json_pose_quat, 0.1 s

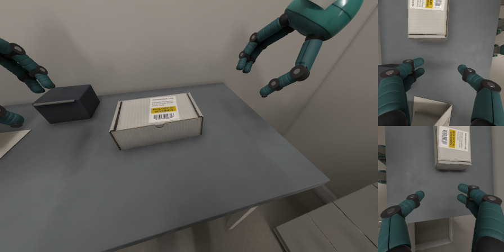R 411 -218 927, 21 42 -88, 97 2 24, 66, tips 0 -42 145, 12 41 147, -12 41 147. L 420 187 926, 15 -31 -94, -99 -1 -15, 67, tips 0 42 146, 12 -41 146, -12 -41 147. Base. Head -14 42. Camera 188 -20 1024, 72 -18 -67, -24 -97 0
{"right": {"position": [0.411, -0.218, 0.927], "rotation": [0.067, -0.660, -0.710, -0.235], "gripper": 0.066, "thumb": [0.000, -0.042, 0.145], "index": [0.012, 0.041, 0.147], "middle": [-0.012, 0.041, 0.147]}, "left": {"position": [0.420, 0.187, 0.926], "rotation": [0.056, 0.692, -0.701, 0.165], "gripper": 0.067, "thumb": [0.000, 0.042, 0.146], "index": [0.012, -0.041, 0.146], "middle": [-0.012, -0.041, 0.147]}, "base": [0.000, 0.000, 0.000], "head": [-0.243, 0.732]}

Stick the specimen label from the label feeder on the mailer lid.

{"right": {"position": [0.411, -0.219, 0.926], "rotation": [0.068, -0.661, -0.710, -0.234]}, "left": {"position": [0.420, 0.189, 0.926], "rotation": [0.057, 0.691, -0.702, 0.162]}, "head": [-0.242, 0.732]}
